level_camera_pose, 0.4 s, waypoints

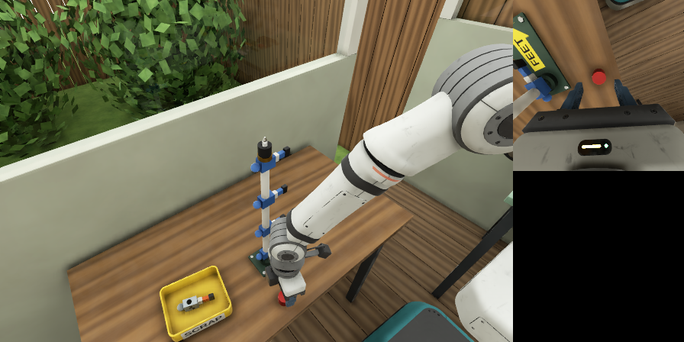R 49 684 299, 1 100 0, 32 0 -95, 59. Camera 751, -2 68 73, 100 3 0
R512671325501600500532500405059

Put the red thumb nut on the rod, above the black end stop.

R513678325500600500526500404059
